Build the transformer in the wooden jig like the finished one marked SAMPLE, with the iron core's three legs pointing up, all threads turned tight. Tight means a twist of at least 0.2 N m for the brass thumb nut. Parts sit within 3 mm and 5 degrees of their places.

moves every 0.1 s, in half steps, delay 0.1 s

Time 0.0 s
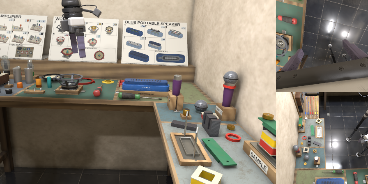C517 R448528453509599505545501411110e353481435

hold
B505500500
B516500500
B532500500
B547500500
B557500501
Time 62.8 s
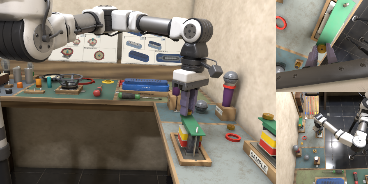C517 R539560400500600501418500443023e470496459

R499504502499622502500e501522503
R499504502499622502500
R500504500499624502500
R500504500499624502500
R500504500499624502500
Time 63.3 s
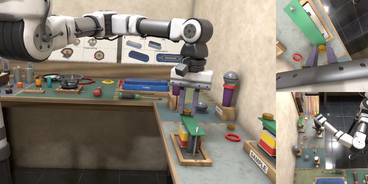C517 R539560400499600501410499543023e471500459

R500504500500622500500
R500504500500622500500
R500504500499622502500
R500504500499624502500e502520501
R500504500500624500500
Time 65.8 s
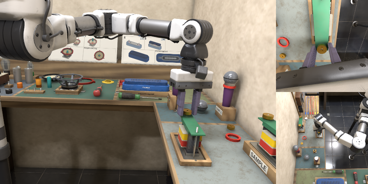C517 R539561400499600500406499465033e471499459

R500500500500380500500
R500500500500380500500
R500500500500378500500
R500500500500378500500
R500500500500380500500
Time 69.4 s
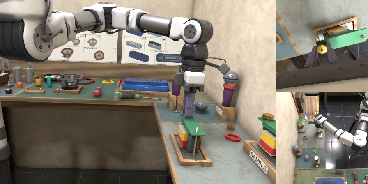C517 R539561400499600501487500401025e470493459

R500500500498622499500
R500500500500620500500
R500500500499620502500
R500500500499620502500e500524504
R500500500500620500500
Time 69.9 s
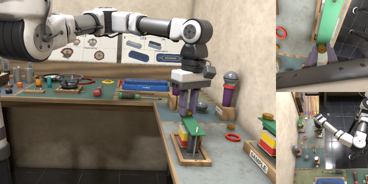C517 R539561400499600500407500462025e470497459

R500500500500620500500
R500500500500622500500
R500500500499622502500
R500500500499622502500
R500500500500620500500
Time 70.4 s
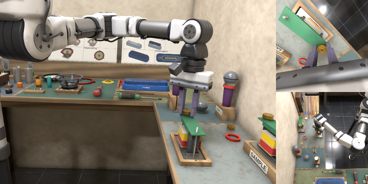C517 R539561400499600500421499561025e471501460

R500500500500620500500
R500500500500620500500
R500500500500620500500e503514499
R500500500500622500500
R500500500500614500510
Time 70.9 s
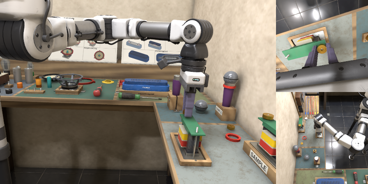C517 R539561400499600500513500599025e471504460

R500500500500574500508
R500500500500530500500
hold
hold
hold
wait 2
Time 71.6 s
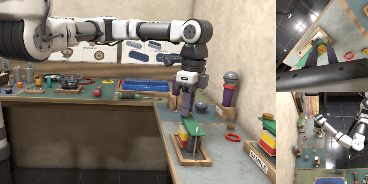C517 R539561400499600501554500584025e471505460

hold
hold
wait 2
R500500500500454500500
R500500500500408500500
R500500500500382500500
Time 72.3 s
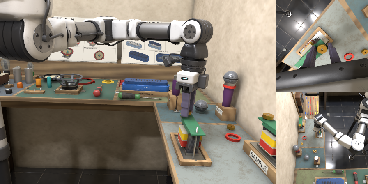C517 R539561400499600501545500589033e471505460

R500500500500380500500
R500500500500380500500e500498500
R500500500500380500500
R500500500500380500500
R500500500500378500500
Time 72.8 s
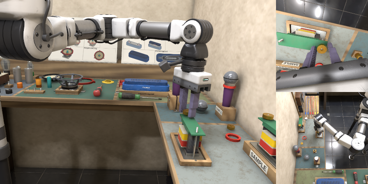C517 R539561400499600500447499585033e471503460

R500500500500378500500
R500500500500380500500
R500500500500380500500
R500500500500380500500
R500500500500380500500
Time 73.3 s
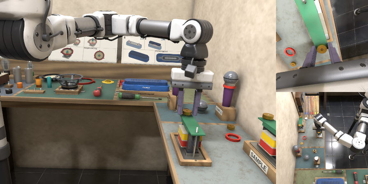C517 R539561400499600500400499496033e471500460

R500500500500380500500
R500500500500378500500
R500500500502378501500
R500500500502380501500
R501498498500380500500e499488497
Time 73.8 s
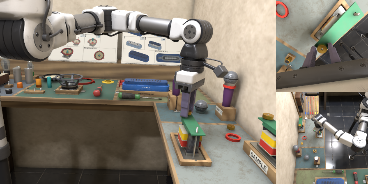C517 R539561400499600500454500411033e470495459

R500498500500380500500
R500500500500380500500
R500500500503380499500
R498500499502380501500
R500500500500380500500
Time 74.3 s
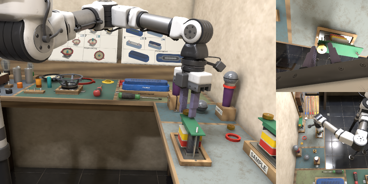C517 R539561400499600500553501415033e470491458

R500500500500378500500e497482498
R500500500500378500500
R500500500500380500500
R500500500502380501500
R500500500502388501500
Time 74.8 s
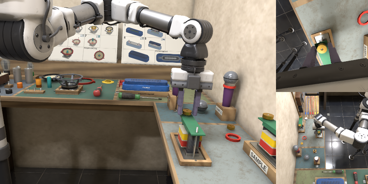C517 R539561400499600500600501504033e470485457

R500500500500426500500
R500500500500468500500
R500498500500494500500
R500500500500500500467
R500500500
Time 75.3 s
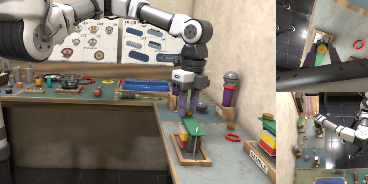C517 R539561400499600500583501555033e470481455

hold
hold
hold
hold
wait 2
R500500500500546500500
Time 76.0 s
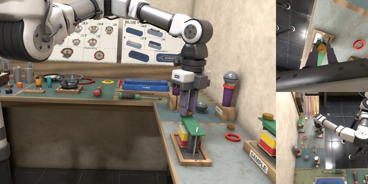C517 R539561400499600500583501555023e470481455

R500500500500594500500e498528511
R500500500500620500500
R500500500500620500500
R500500500498620499500
R500500500498620499500
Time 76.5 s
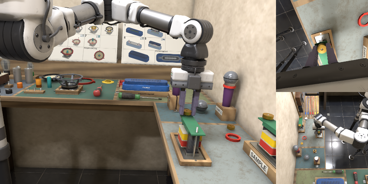C517 R539561400499600500599501486023e470486457

R500500500500620500500
R500500500500620500500
R500500500498622499500
R500500500498622499500e499528506
R500500500500620500500
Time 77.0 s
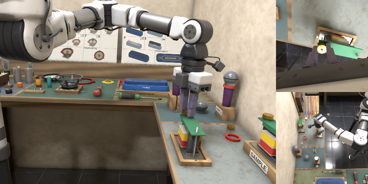C517 R539561400499600500538501407023e470491458

R500500500500620500500
R500500500499620502500
R500500500499622502500
R500500500499622502500
R500500500498620499500
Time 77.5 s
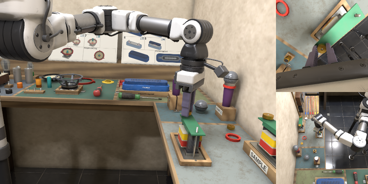C517 R539561400499600501439500421023e471496459

R500500500497620501500e502520501
R500500500499620502500
R500500500499622502500
R500500500500620500500
R500500500500620500500
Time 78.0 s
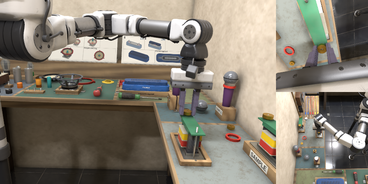C517 R539561400499600500401499513023e470500460

R500500500500620500500e502520501
R500500500500622500500
R500500500499622502500
R500500500499620502500
R500500500500620500500
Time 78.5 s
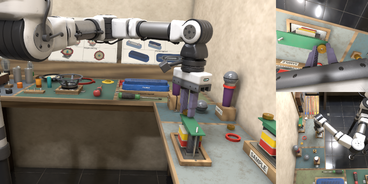C517 R539561400499600500462499593023e471503460

R500500500500620500500
R500500500500614500510
R500500500500574500500
R500500500500532500500
hold
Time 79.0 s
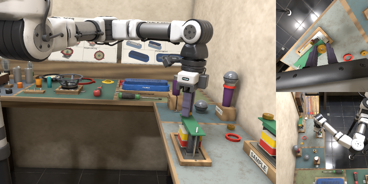C517 R539561400499600501552500586023e471505460

hold
hold
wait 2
R500500500500454500500
R500500500500406500500e500500500
R500500500500380500500
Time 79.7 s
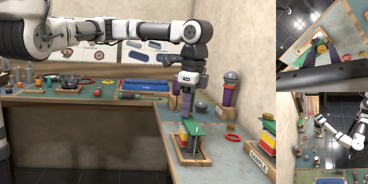C517 R539561400499600501537500593033e471504460

R500500500500380500500
R500500500500380500500
R500500500500380500500
R500500500500380500500
R500500500500380500500
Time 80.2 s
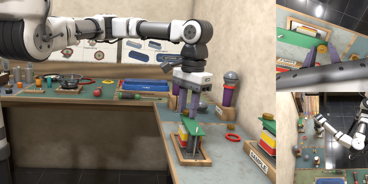C517 R539561400499600500438499579033e471503460

R500500500500378500500
R500500500500378500500
R500500500500380500500e497492501
R500500500500380500500
R498500499500380500500
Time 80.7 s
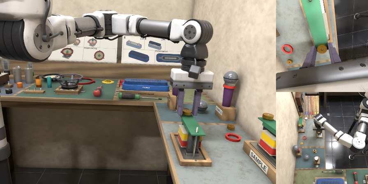C517 R539561400499600500401499486033e471499459

R500498500500380500500
R500498500500380500500
R500500500500378500500
R500500500502378501500e501488498
R500500500502380501500
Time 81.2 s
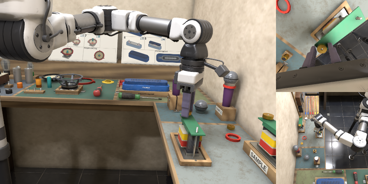C517 R539561400499600500463500407033e470496459

R500500500500380500500
R500500500500380500500
R500500500500380500500
R500500500500380500500
R500500500502380501500
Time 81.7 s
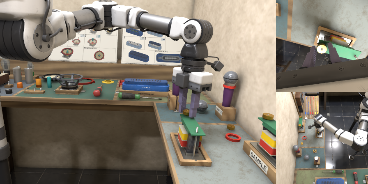C517 R539561400499600500562500421033e470492458

R500500500502378501500
R500500500500378500500
R500500500501380498500e498482496
R500498500500380500500
R500500500500388500500
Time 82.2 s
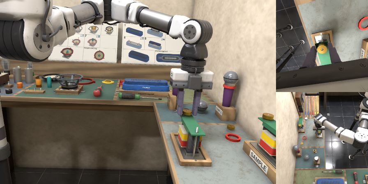C517 R539561400499600500599500514033e470486457

R500500500500426500500
R500500500500468500500
R500500500500494500500
R500500500500500500467
R500500500
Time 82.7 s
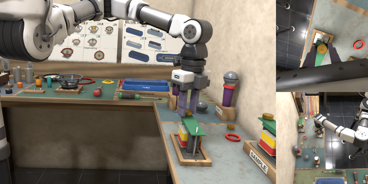C517 R539561400499600500583500555033e470482456

hold
hold
hold
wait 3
R500500500500546500500
R500500500500594500500
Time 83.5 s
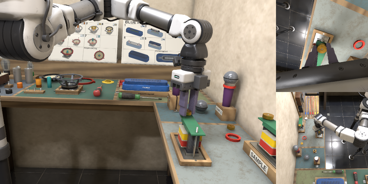C517 R539561400500600500583500555025e470482456

R500500500500620500500
R500500500500620500500
R500500500500620500500e500530507
R500500500500620500500
R500500500500620500500
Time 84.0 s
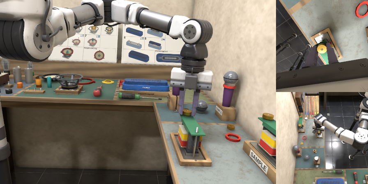C517 R539561400499600500594501466025e470488457

R500500500500620500500
R500500500500622500500
R500500500500622500500
R500500500500620500500
R500500500500620500500
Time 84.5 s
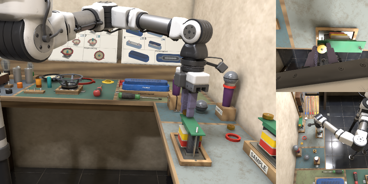C517 R539561400500600500518500402025e470493459

R500500500499620502500e502526504
R500500500499622502500
R500500500500622500500
R500500500498620499500
R500500500499620502500
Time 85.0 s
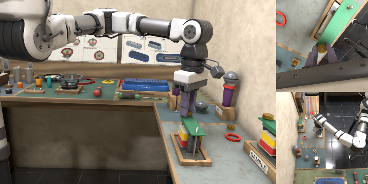C517 R539561400499600501424500436025e471498459

R500500500499620502500
R500500500500622500500
R500500500500622500500
R500500500499620502500
R500500500499620502500e502518501
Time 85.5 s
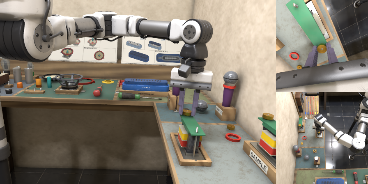C517 R539561400500600501406499534025e471501460

R500500500500620500500
R500500500500622500500
R500500500500620500500
R498500499500620500500
R500500500500620500500
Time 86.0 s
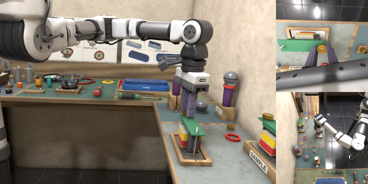C517 R539561400499600500482499598025e471504460

R500500500499614502510
R500500500499576502508
hold
hold
hold
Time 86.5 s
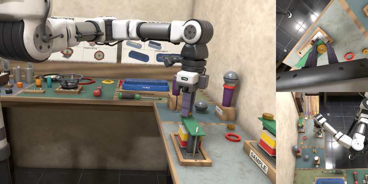C517 R539561400499600501554500584025e471505460

hold
hold
hold
R500500500500454500500
R500500500500408500500e496500502
R500500500500382500500
